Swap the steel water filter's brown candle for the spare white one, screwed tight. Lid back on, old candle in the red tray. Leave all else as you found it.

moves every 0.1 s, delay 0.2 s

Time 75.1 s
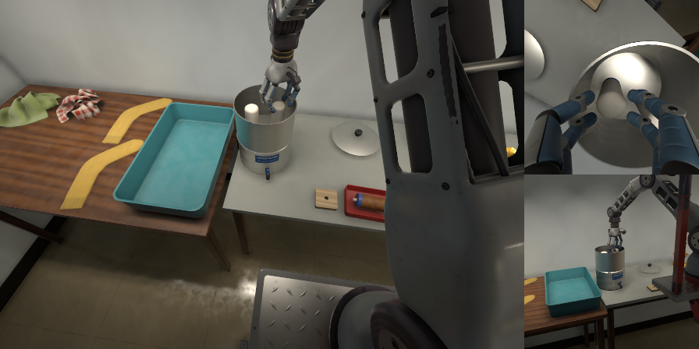C555 R515615402500600500430500428045t518469646i518531647m482530647r482469647e532502323

R500507500500455500500
R500505500500465500500
R500503500500480500500
hold
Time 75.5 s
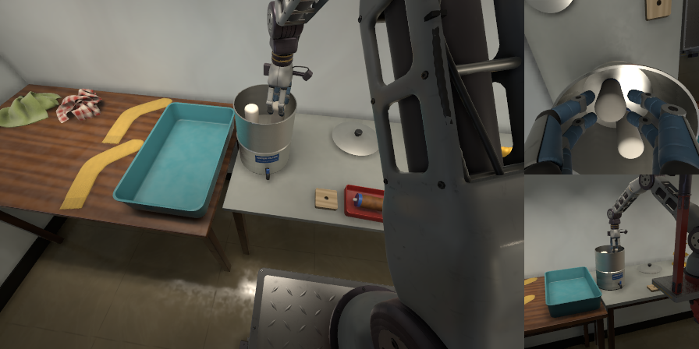C555 R515618402500600500490500401045t518469646i518531647m482530647r482469647e532504324

hold
hold
R500502500t500503500i500497500m500496500r500503500
R500504500t500505500i500495500m500495500r500505500
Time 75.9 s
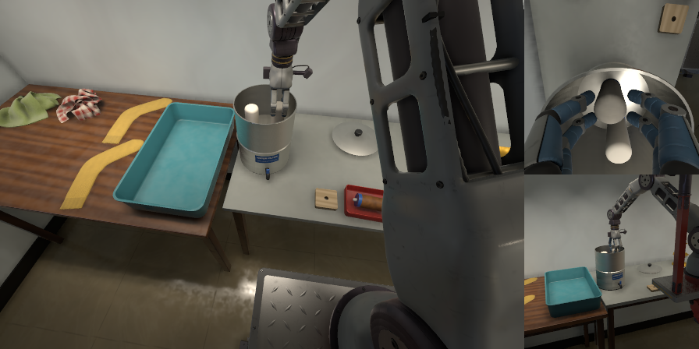C555 R515618402500600500495500400045t518469646i518531647m482530647r482469647e532504324

R500504500m500495500
R500502501t500505500i500495500m500495500r500505500
Rt500505500i500495500m500495500r500505500
R500501500t500502500i500499500m500499500r500502500
